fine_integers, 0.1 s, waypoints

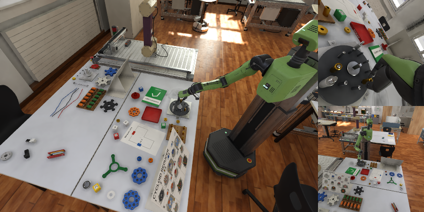R 476 -421 783, -13 -29 -95, 91 -40 0, 4, tips 15 33 124, 16 58 125, 6 45 63, -10 43 56. Base. Camera 1090 397 1789, -29 -61 -74, -92 40 3
47595,-42149,78335,24633,16063,-4040,358,1508,3306,12415,1614,5813,12511,640,4514,6269,-1025,4250,5613,0,0,0

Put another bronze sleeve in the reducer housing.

47606,-42169,77320,24453,16294,-4014,0,1609,4449,12064,1751,4797,12170,634,4461,6335,-1021,4180,5670,1,0,-1
